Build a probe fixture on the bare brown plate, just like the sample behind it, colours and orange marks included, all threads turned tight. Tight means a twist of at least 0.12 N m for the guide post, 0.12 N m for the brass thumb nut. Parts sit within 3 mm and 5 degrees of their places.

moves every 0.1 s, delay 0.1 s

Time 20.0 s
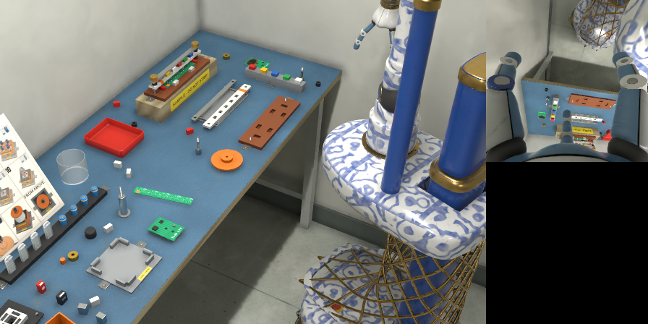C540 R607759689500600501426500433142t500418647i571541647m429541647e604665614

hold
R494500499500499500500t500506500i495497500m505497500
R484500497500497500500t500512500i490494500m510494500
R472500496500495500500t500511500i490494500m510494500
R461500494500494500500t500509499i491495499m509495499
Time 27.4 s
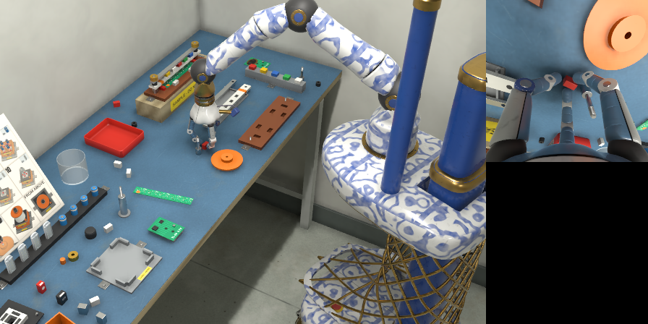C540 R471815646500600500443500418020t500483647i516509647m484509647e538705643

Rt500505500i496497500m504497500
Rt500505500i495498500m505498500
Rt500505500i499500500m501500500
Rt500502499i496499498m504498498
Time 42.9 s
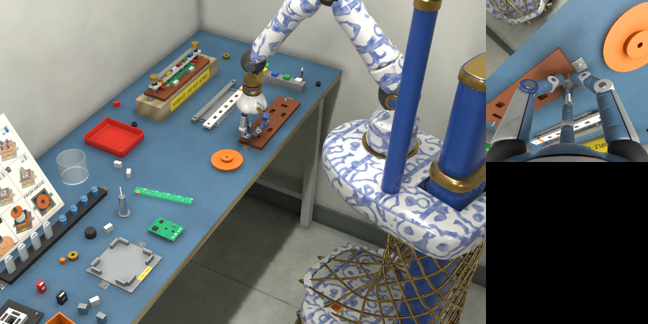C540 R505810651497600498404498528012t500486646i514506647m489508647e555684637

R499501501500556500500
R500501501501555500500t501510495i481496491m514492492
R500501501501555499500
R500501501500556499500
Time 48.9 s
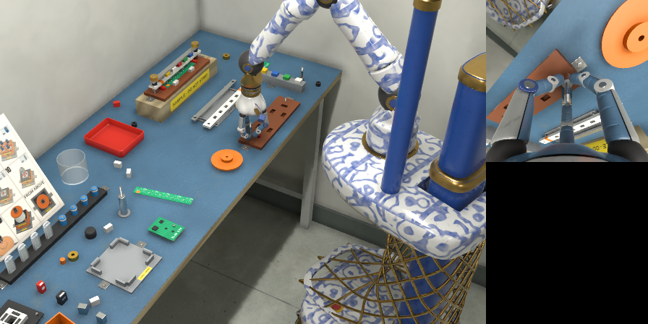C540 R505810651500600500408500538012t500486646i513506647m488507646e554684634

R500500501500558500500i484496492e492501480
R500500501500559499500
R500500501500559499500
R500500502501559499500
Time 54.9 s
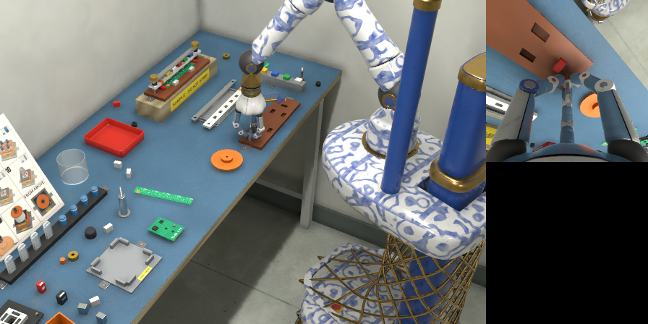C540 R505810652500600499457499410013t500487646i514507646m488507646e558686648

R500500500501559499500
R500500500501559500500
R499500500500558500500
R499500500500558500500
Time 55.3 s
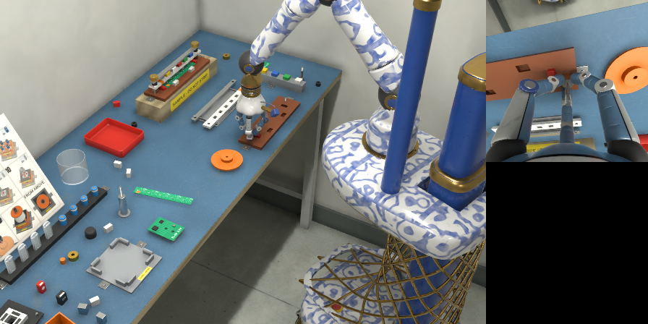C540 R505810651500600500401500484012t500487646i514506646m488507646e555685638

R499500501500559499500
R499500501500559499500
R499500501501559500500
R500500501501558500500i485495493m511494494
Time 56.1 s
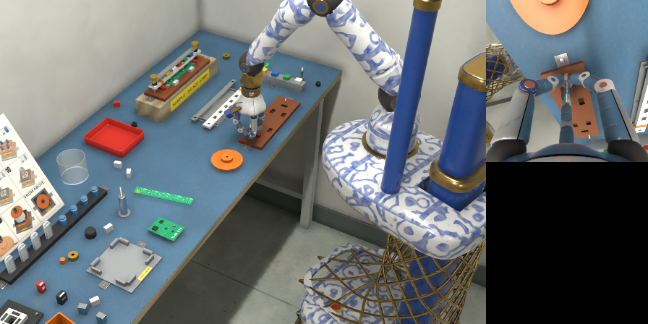C540 R505810651499600499499501600012t500486646i513506646m487506646e550685624

R500500502501559499500
R500500501501558499500
R500500501500558499500
R501501501500558499500e491508479
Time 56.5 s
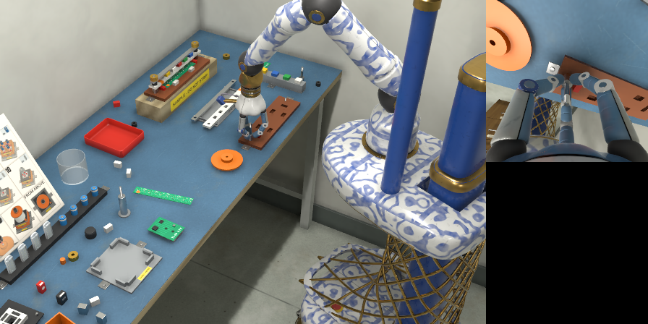C540 R504810651500600499575501566012t500486646i512507646m487506646e547687617

R501501501501559499500
R501500501501559499500
R501500501501559500500
R501501501501557500500
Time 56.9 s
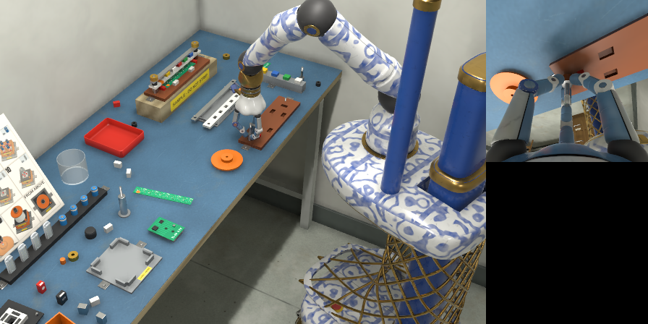C540 R504810651500600500599500485012t500487646i512507646m486506646e543691608

R501500501500547499500
R501501501500534499500
R501500500500518500500
R501500500500506500500i488493493m514493493
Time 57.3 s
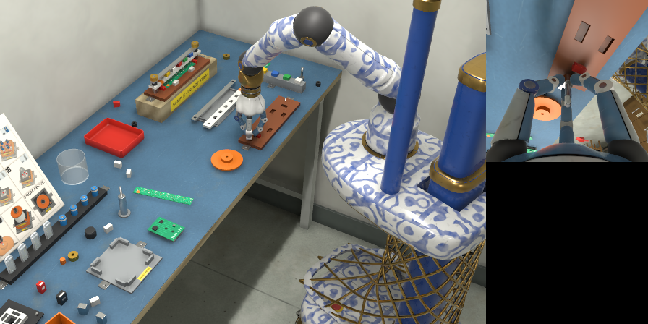C540 R504810651499600500578500438012t500487646i512507646m486507646e542693604

Rt500509495i490494494m512495494
Rt500508496i491495495m510496495
Rt500507497i492496496m509496496
R501499500500501500500t500503499i497498499m503498499
R501499500500503500500t500499500i500501500m499500500
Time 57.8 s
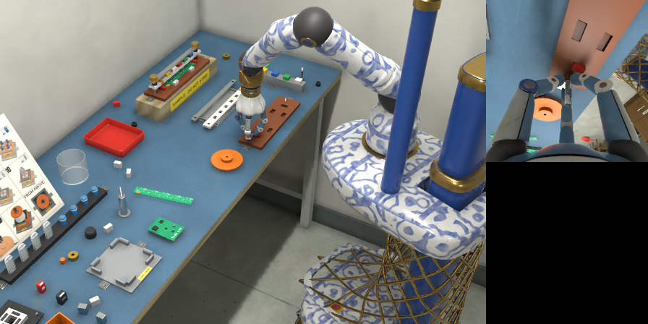C540 R504810651500600500578500437013t500487646i513507646m486507646e542693603

Rt500499500i501501500
R500499501t500498500i501501500m499501500
Ri502501500m498501500
Rt500495500i504503500m496503500
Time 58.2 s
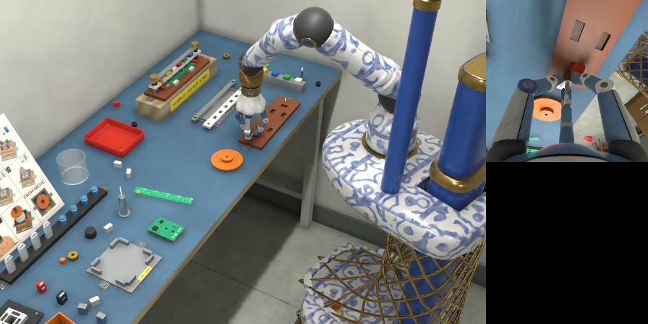C540 R504810652500600500576500435018t500484647i514508647m484508647e542693603

Rt500495500i504502500
R500500499500496500500m498502500
R500500499500484500500t500498500i502501500m500501500
R500500500500470500500
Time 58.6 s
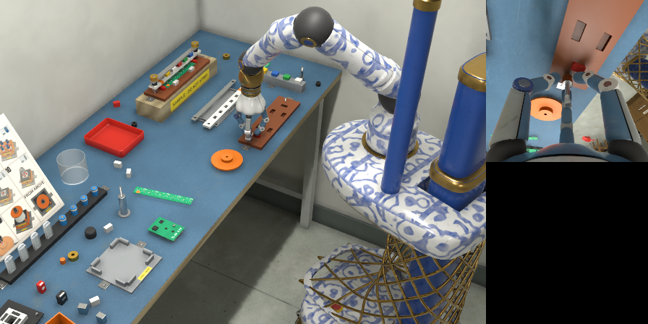C540 R504810651500600500582500443026t500479647i518510647m481510647e542693604

R500500500500455500500
R500499500500445500500
R500499500500442501500
R500499500499441501500
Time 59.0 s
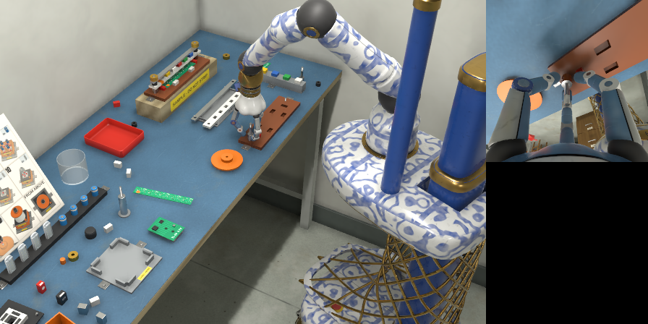C540 R504810651500600500599500513027t500479647i518511647m481511647e545689611

R501500500499441500500
R500500501500441500500
R500499500500441501500
R500499500499441501500
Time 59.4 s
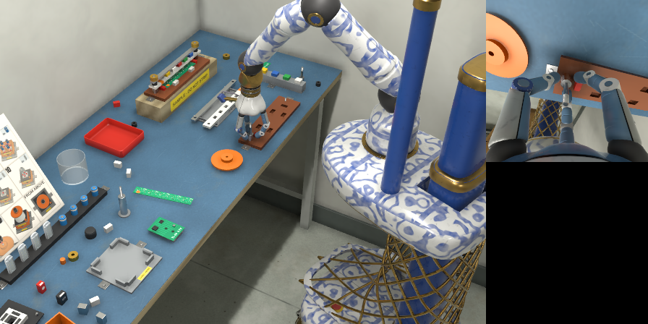C540 R504810651500600500553500585027t500479647i518511647m481511647e548686619

R501499500499441500500
R500500500500441500500
R500500500500441501500
R500500500499442501500
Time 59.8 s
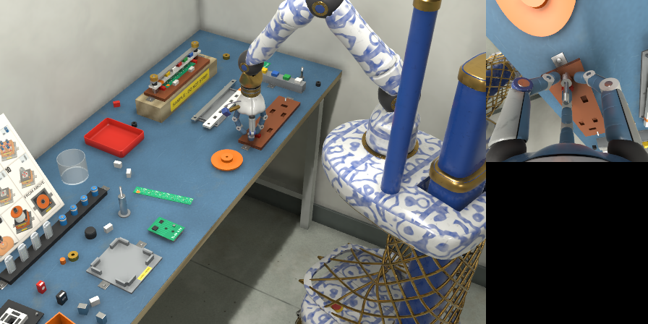C540 R504810651500600500470500595027t500479647i518511647m481511647e551685626

R500499501499442500500
R500499500500442500500
R500500500500441500500
R500500500500441500500
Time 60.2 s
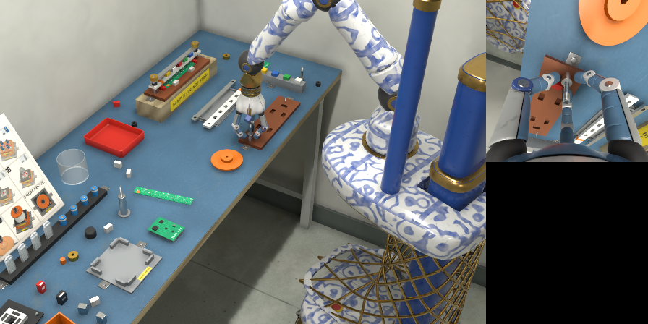C540 R504810651500600500412500548027t500479647i518511647m481511647e553684632

R500500500499441500500
R500500500499441500500
R500500500500442500500e505501514
R500499500500441501500
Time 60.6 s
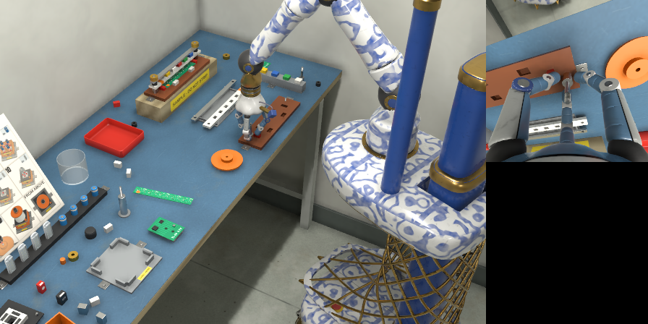C540 R504810652500600500411500455027t500479647i518511647m481511647e556685641

R500499500499441500500
R501500501499441500500
R500501500500441500500
R500500499500446501500t500505500i496497500m504498500
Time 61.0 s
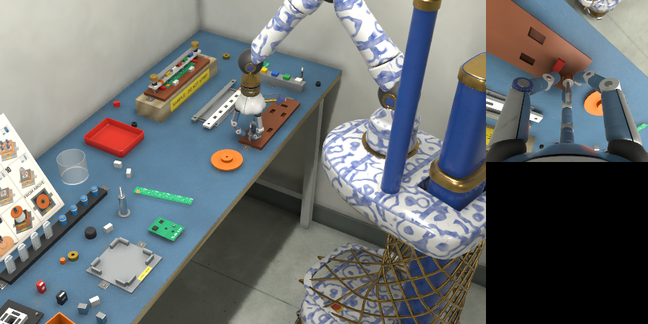C540 R505810652500600500477500403027t500479647i518511647m481511647e559686648

R500501500500456501500i495497500m505497500
R501502500500471500500t500505500m505497500
R500501500t500505500i495497500m505497500
R500500500500499500500t500505500i495497500m505497500
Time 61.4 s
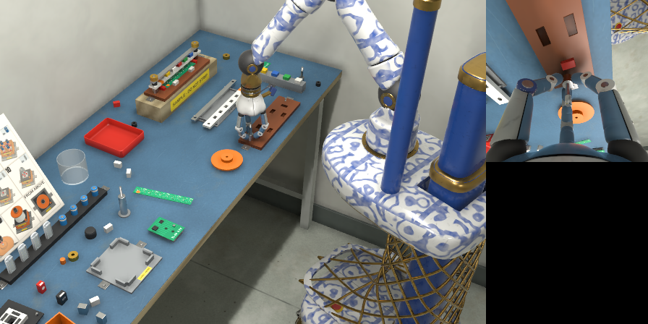C540 R504810651500600500523500403016t500485647i514508647m486508647e560688653

R500500500500504500500t500505500i499500499m501500499
R500500500500510500500t500503498i495497497m506497497
R500500500500521500500t500506496i489494494m511494494
R500500500500534500500t500510494i484491491m516490491
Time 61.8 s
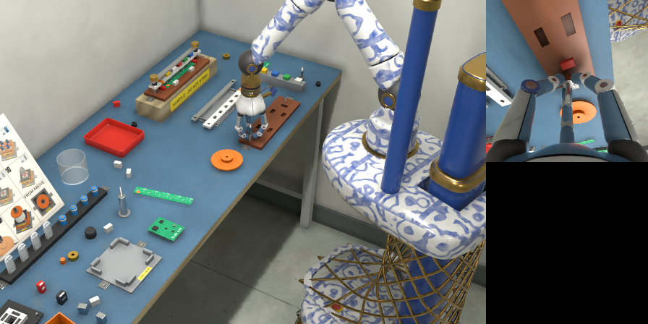C540 R504810651500600500507500400014t500487647i514507647m487508647e559687651

R500500500500547500500
R500499500500555500500i484493492m514491492
R500499500500558500500
R500500500500558500500i484494492
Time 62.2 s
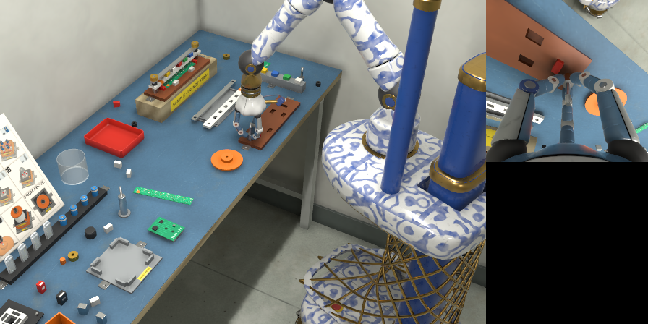C540 R505811651500600500445500416012t500487646i514506647m488508647e558686647

R500500500500559499500m513491492
R500500500500559499500
R499500500500559499500
R499500500501558500500
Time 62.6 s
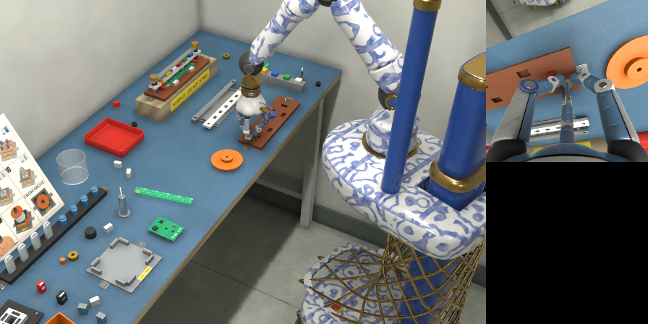C540 R505811651500600499400500498012t500487646i514506647m488507647e554685638

R500500501501558500500e492499479
R500500501500559500500i484495492
R499500501500558500500
R500500501500559499500
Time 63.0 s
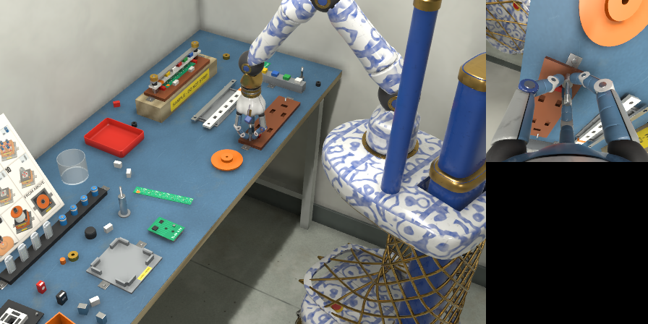C540 R505811651500600499426500567012t500486646i513506647m488507647e552685632

R500500501501559499500
R500500501501558499500
R500500501501558500500
R500500501500558500500
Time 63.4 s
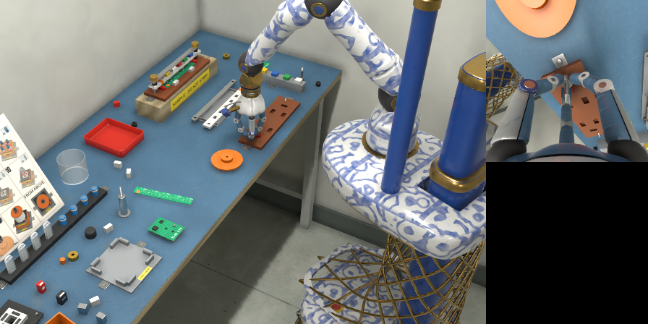C540 R504811651500600500513500599012t500486647i513506647m487506647e548686622

R500500501500558500500
R500500502500558499500
R501500501501559499500
R501500501501559499500
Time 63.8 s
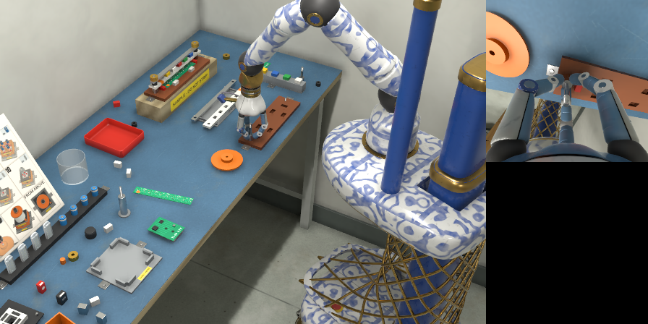C540 R504811651500600499583501555012t500486646i512506646m486506647e546688615

R501500501500559499500t500511494i486496493
R501500501500558499500
R501500501501559499500
R501500501501554499500
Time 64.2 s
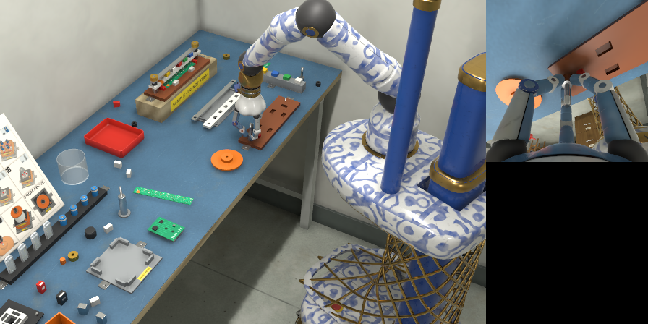C540 R504811651500600499599500484012t500487646i511507646m486506647e543690609

R501500500500542500500i487493493
R500500500500528500500
R500500500500513500500
Rt500509496i489494494m514494493
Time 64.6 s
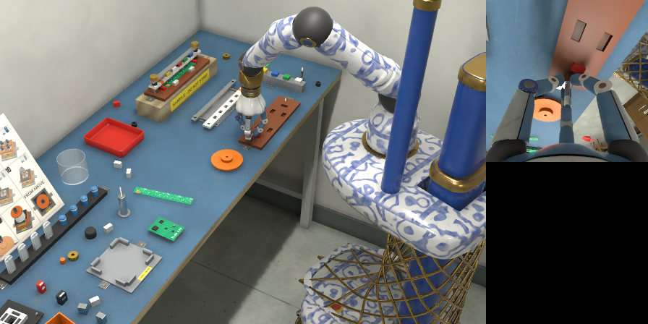C540 R504811651500600500575500434012t500487646i512508647m486506647e541694603

R500500500500500500500
hold
hold
R501499500500502500500t500505498i493496497m509496496
R501498500500503500500t500501500i499499500m502499500
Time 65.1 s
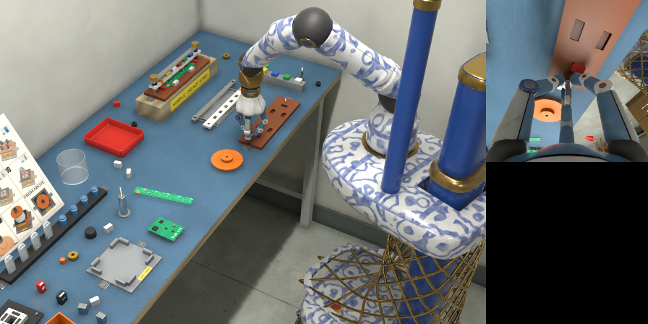C540 R504811651500600500574500433013t500487646i512508647m486507647e541694603

Rt500499500i501501500m499500500
R500499501500501500500m499501500
Rt500498499i501501499m498501499
Rt500498499i502501499m498501499
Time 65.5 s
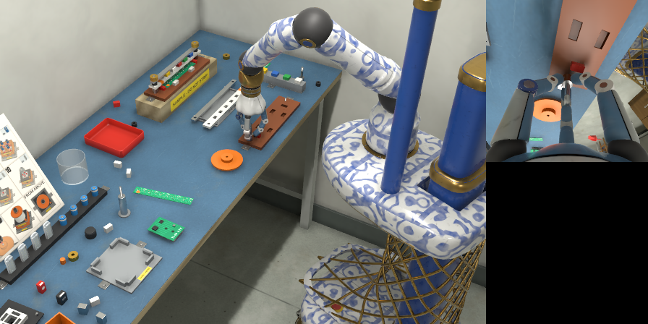C540 R504810652500600500573500432017t500485646i514509647m484508648e541694603

Rt500494500i505503500m496503499
R500500500500494500500i505502500m497503499
R500500499500483500500m498502500
R500500500500468500500m500501500e503496506
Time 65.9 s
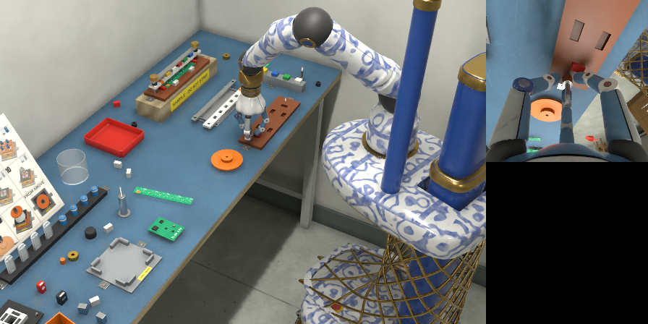C540 R504810651500600500580500440026t500479646i518511647m481510646e541693604

R501500500500454500500
R501499500500445500500
R500499500500440501500
R500500500500440501500
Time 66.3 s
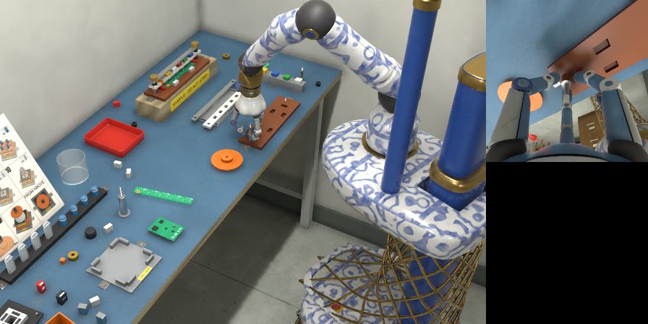C540 R505810651500600500599500512027t500479646i519511647m481511647e544690610

R500500500500440501500
R500499500499440500500
R500499500499441500500
R500499500500441501500
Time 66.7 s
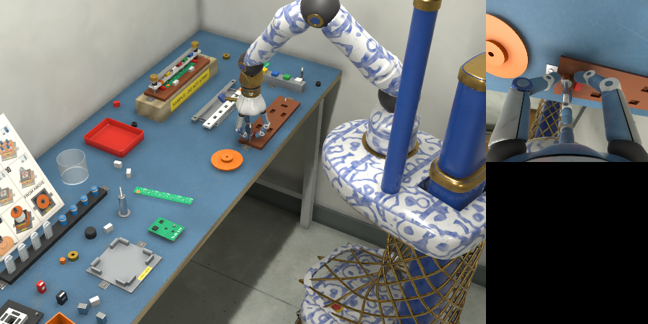C540 R504810651500600500555500584027t500479646i519511647m481511647e547687618

R500500500500440501500
R500500500500441500500
R500500501499441500500
R501499500499441500500
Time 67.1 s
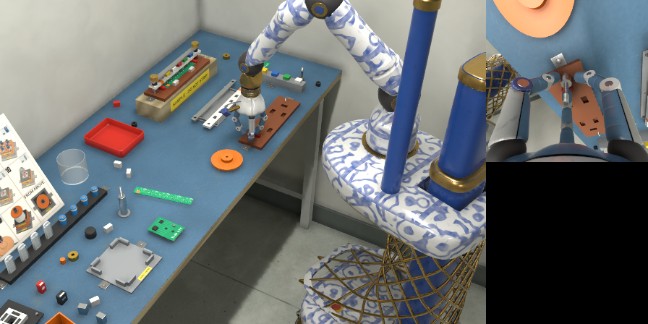C540 R504810651500600500470500596027t500479646i519511647m481511647e550685626

R500499500500441500500
R500500500500441500500
R500500500499440500500
R500499500499441500500
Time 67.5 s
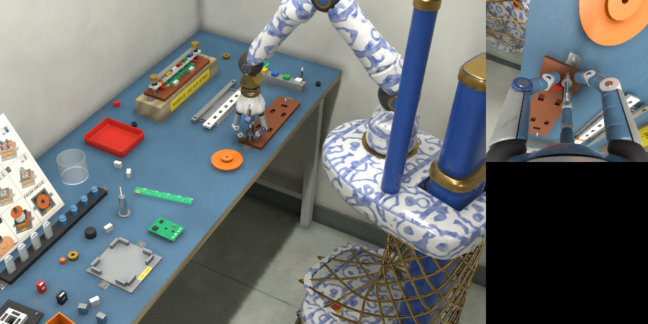C540 R505810651500600500408500538027t500479646i519511647m481511647e553684633

R500499500499441501500
R500500500500441501500
R500500501500441500500
R500500500500441500500
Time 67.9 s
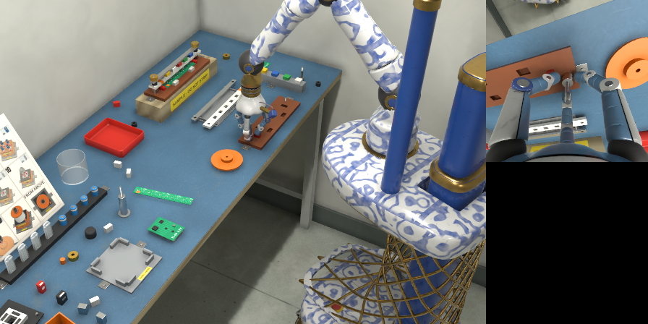C540 R504810652500600500411500454027t500479646i519511647m481511647e556685641

R500500500499440500500
R501500500499440500500
R500500500500441500500e506503515
R500500500500447501500t500504500i496498500m504498500
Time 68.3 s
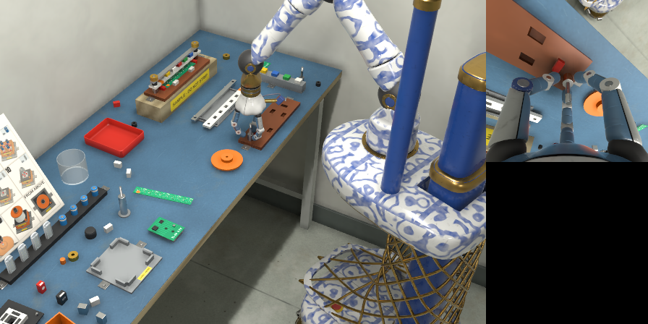C540 R505810652500600500479500402027t500479646i519511647m481511647e558686648

R500501500500458501500
R500502500500472500500t500504500i495498500m504497500
Rt500504500i495497500m504497500
R500500500500500500500t500504500i495497500m504497500
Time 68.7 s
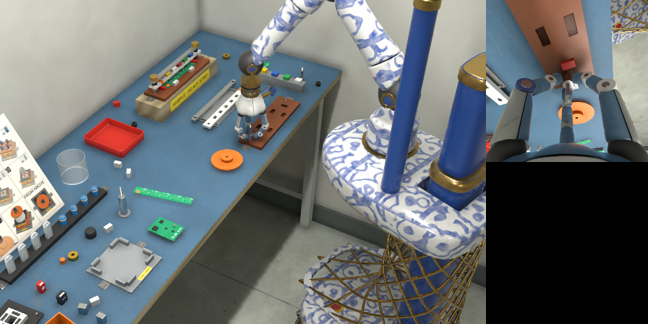C540 R504811651500600500522500402018t500484646i515509647m485508647e559688652

R500499500500505500500t500504500i500499500m505498500
R500500500500511500500t500505500i500500499m501500499
R500500500500522500500t500503499i493497497m506497497
R501500500500535500500t500506496i487494494m510494494
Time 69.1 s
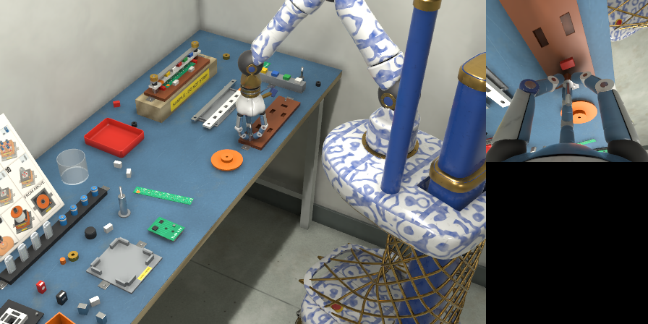C540 R504811652500600500510500400015t500487647i515508647m487509647e559687651

R501500500500546500500t500507495i485493493m511492493
R500500500500554500500t500508496m512491493
R500500500500557500500t500509495i485493492m513491492
R500499500500557499500i484493491m513491492
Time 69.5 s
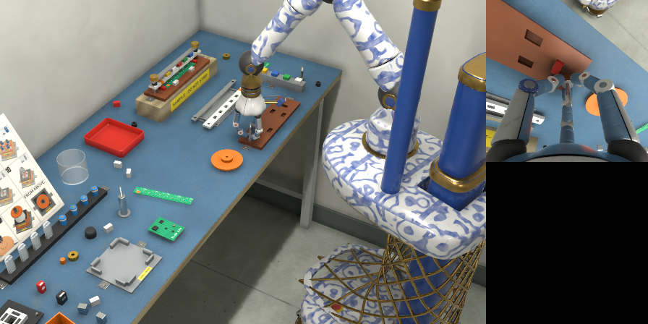C540 R505811651500600500436499424013t500487646i513507647m488507646e557686644

R500500500500557499500t500510495
R499500500501557500500
R500499501501557500500i484494492
R500499501500556500500
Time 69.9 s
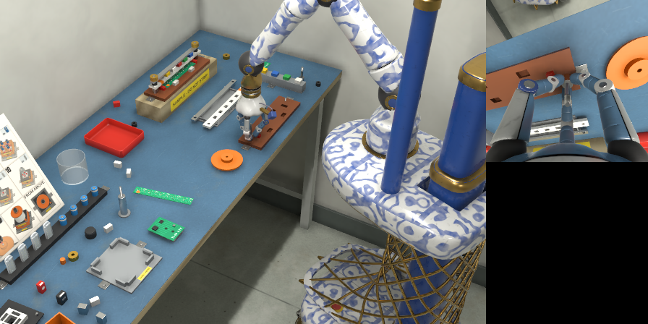C540 R505811651500600500400500497012t500486646i513506647m488507646e554685637

R499500501500556500500
R499500501500557499500
R500500501500557499500
R500500501501557500500
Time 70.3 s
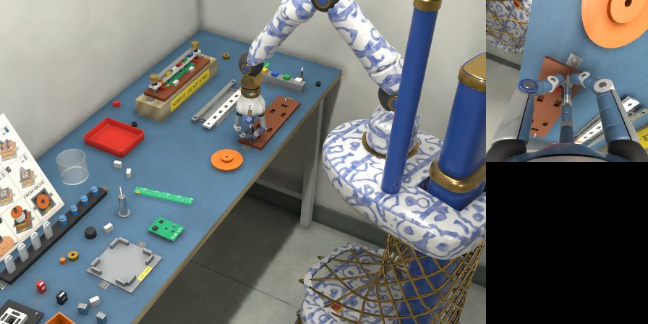C540 R505811651500600499423501564012t500486646i513506646m487507646e552685632

R500500501501557500500
R500500501500557500500e492503480
R500500501500557499500
R500500501501556499500i483498492m511491493
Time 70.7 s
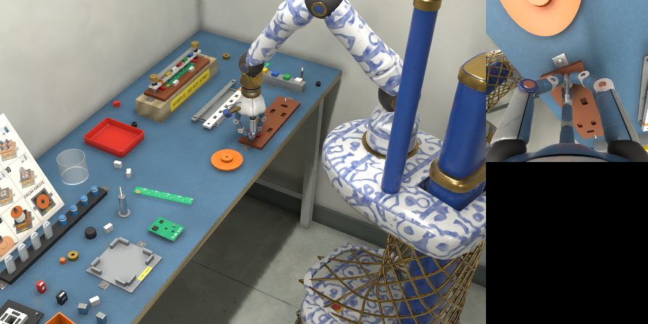C540 R505811651500600499507501600012t500486646i514504646m489509646e548686622

R500500501501556499500
R500500502501553500500i482502493m509486493
R501500501500544500500t500511494i483505494m508483493
R501500501500533500500i484506494m507481492
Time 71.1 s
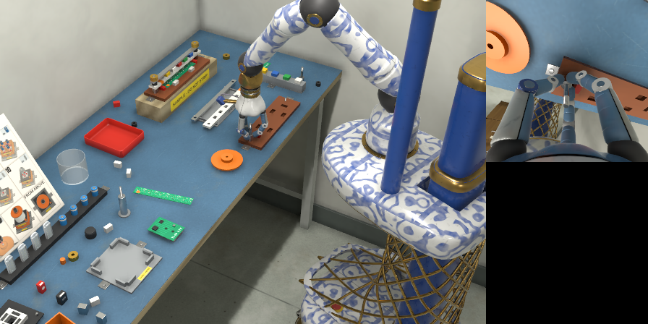C540 R504811651499600500573501569012t500486646i512500645m491512646e546688616

R502500500500523499500
R502500499500514499500i486507495m507480492
R501500499500506500500
hold
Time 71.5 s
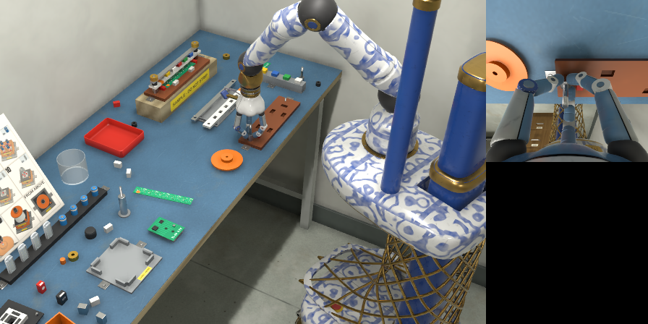C540 R504811652500600500587500550011t500486646i511502645m491512646e545689614

hold
R501500498
Rt500507497i494500498m505490496
Rt500501500i500499500m500499500
Rt500499500i501499500m499500500
Rt500498500i501500500m498500500
